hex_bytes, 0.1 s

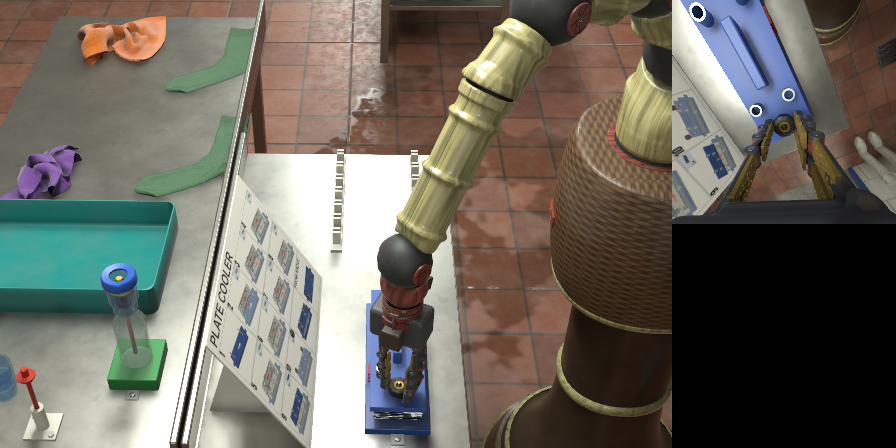R 91 1216 1016, 0 100 0, 90 0 -44, 33. Base. Camera 2160, -1 65 76, 100 1 0

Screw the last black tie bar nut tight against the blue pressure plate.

800800800801801AD3D4F800800800
